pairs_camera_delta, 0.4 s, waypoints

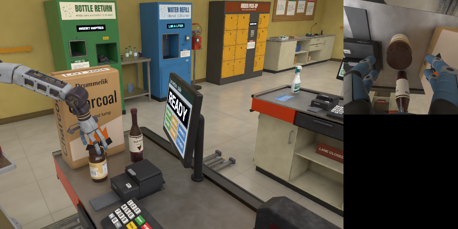R -362 143 1213, 15 86 49, -71 -25 66, 110, tips 18 -63 147, 18 63 146, -18 63 147, -18 -63 146. Base. Camera 1628, -1 -93 -37

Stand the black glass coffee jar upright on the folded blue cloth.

position x=+1 y=+25 z=+6 rotation rx=+0.1 ry=+0.2 rz=+0.1 grip=+1 thumb thumb_x=+0 thumb_y=+0 thumb_z=+0 index index_x=+0 index_y=+0 index_z=+0 middle middle_x=+0 middle_y=+0 middle_z=+0 ring ring_x=+0 ring_y=+0 ring_z=+0 | base forward=+0 left=+0 turn_left=+0.0
